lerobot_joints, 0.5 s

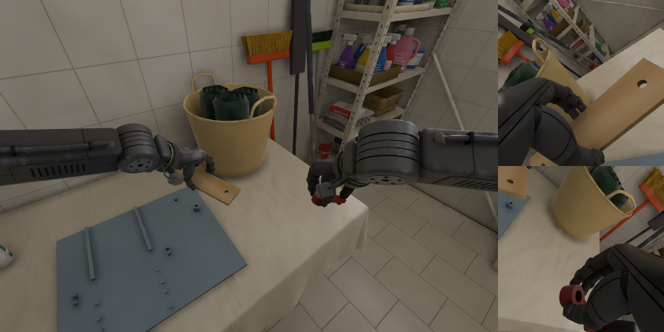R joints 114 61 -104 134 68 -73 64, 449 -180 320, 1 -7 -100, 98 21 0, 17, tips 13 21 104, 20 52 105, 5 51 105, -9 36 47, -18 35 43. L joints 111 42 -118 106 74 -32 37, 568 83 280, 13 -10 -99, -76 62 -16, 47, tips 12 -9 104, 20 -68 105, 5 -68 105, -8 -35 47, -18 -35 43. Torso joints 747. Base. Camera 140 -7 664, 77 -6 -63, -7 -100 0
{"right_j1.pos": 114.0, "right_j2.pos": 61.1, "right_j3.pos": -104.2, "right_j4.pos": 134.2, "right_j5.pos": 68.1, "right_j6.pos": -73.0, "right_j7.pos": 64.3, "right_grip.pos": 22, "right_thumb_x.pos": 12.7, "right_thumb_y.pos": 21.5, "right_thumb_z.pos": 104.2, "right_index_x.pos": 20.1, "right_index_y.pos": 52.0, "right_index_z.pos": 105.2, "right_middle_x.pos": 5.4, "right_middle_y.pos": 50.9, "right_middle_z.pos": 104.8, "right_ring_x.pos": -9.0, "right_ring_y.pos": 35.9, "right_ring_z.pos": 46.9, "right_little_x.pos": -18.4, "right_little_y.pos": 34.9, "right_little_z.pos": 42.7, "left_j1.pos": 110.9, "left_j2.pos": 41.8, "left_j3.pos": -117.7, "left_j4.pos": 105.7, "left_j5.pos": 74.1, "left_j6.pos": -31.6, "left_j7.pos": 37.4, "left_grip.pos": 58, "left_thumb_x.pos": 12.4, "left_thumb_y.pos": -8.6, "left_thumb_z.pos": 104.4, "left_index_x.pos": 19.7, "left_index_y.pos": -68.3, "left_index_z.pos": 105.4, "left_middle_x.pos": 5.0, "left_middle_y.pos": -68.1, "left_middle_z.pos": 105.2, "left_ring_x.pos": -8.4, "left_ring_y.pos": -35.2, "left_ring_z.pos": 47.2, "left_little_x.pos": -18.1, "left_little_y.pos": -35.0, "left_little_z.pos": 42.9, "t1.pos": 747.2, "forward.pos": 0.0, "left.pos": 0.0, "turn_left.pos": 0.0}

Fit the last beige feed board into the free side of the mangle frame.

{"right_j1.pos": 114.2, "right_j2.pos": 61.3, "right_j3.pos": -104.1, "right_j4.pos": 134.6, "right_j5.pos": 68.1, "right_j6.pos": -73.2, "right_j7.pos": 64.4, "right_grip.pos": 3, "right_thumb_x.pos": 14.5, "right_thumb_y.pos": 43.5, "right_thumb_z.pos": 97.2, "right_index_x.pos": 17.9, "right_index_y.pos": 39.4, "right_index_z.pos": 100.5, "right_middle_x.pos": 5.0, "right_middle_y.pos": 41.6, "right_middle_z.pos": 99.9, "right_ring_x.pos": -9.1, "right_ring_y.pos": 36.1, "right_ring_z.pos": 46.6, "right_little_x.pos": -18.1, "right_little_y.pos": 34.9, "right_little_z.pos": 42.7, "left_j1.pos": 111.0, "left_j2.pos": 41.9, "left_j3.pos": -117.7, "left_j4.pos": 106.2, "left_j5.pos": 73.8, "left_j6.pos": -31.7, "left_j7.pos": 37.8, "left_grip.pos": 40, "left_thumb_x.pos": 12.5, "left_thumb_y.pos": -27.7, "left_thumb_z.pos": 102.4, "left_index_x.pos": 19.1, "left_index_y.pos": -59.3, "left_index_z.pos": 104.5, "left_middle_x.pos": 4.8, "left_middle_y.pos": -58.2, "left_middle_z.pos": 103.2, "left_ring_x.pos": -8.5, "left_ring_y.pos": -36.0, "left_ring_z.pos": 46.5, "left_little_x.pos": -17.8, "left_little_y.pos": -35.0, "left_little_z.pos": 42.7, "t1.pos": 747.2, "forward.pos": -39.2, "left.pos": 19.7, "turn_left.pos": 9.2}
